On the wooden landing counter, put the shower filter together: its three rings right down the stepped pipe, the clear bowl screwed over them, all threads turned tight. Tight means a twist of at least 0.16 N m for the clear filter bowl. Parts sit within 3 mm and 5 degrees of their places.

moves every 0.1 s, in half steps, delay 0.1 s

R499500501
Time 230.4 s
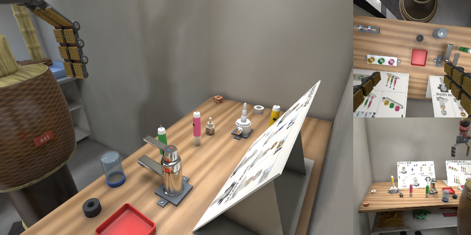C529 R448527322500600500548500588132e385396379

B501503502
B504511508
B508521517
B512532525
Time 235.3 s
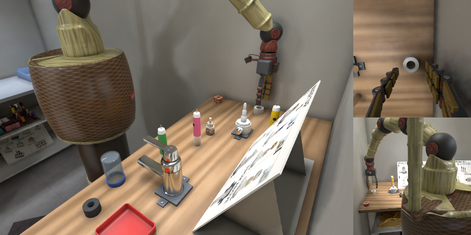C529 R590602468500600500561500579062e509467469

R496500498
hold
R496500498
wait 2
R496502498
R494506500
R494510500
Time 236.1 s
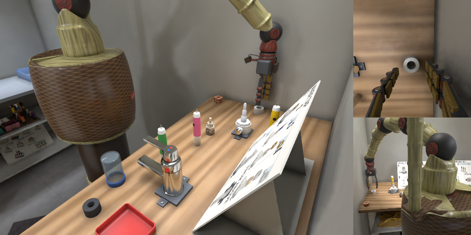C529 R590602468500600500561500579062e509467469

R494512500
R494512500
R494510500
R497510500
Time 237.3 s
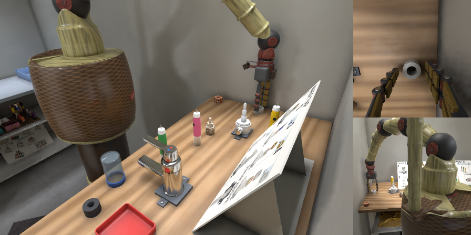C529 R589609469500600500561500579062e510472470

R496512498
R496512498
R497512500
R499510499
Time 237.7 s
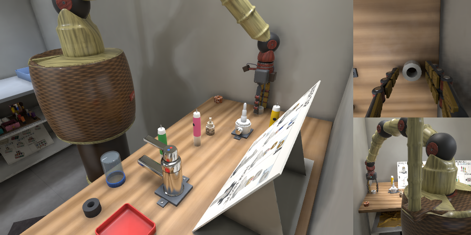C529 R589612468500600500561500579062e510474469

hold
hold
hold
hold
R497500500501500499476
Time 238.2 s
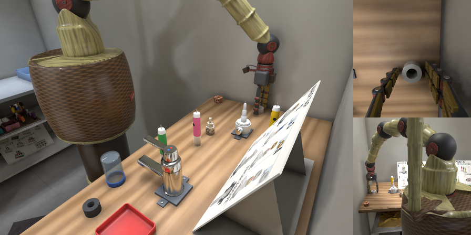C529 R589613468500600500561500579062e510475469

hold
hold
hold
hold
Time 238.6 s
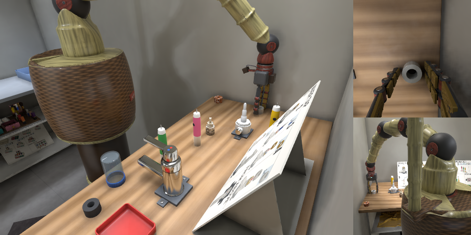C529 R589613469500600500561500579054e510474469

hold
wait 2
R499500499500500500495
hold
hold
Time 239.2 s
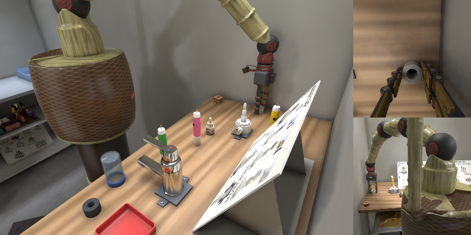C529 R589613469500600500561500579041e510474469

hold
hold
hold
R497480500
R497460500
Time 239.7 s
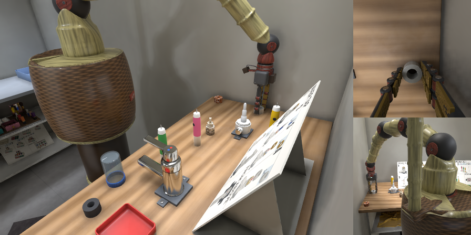C529 R589613468500600500561500579041e510474469

R499432499
R496416498
R497400497
R496396496
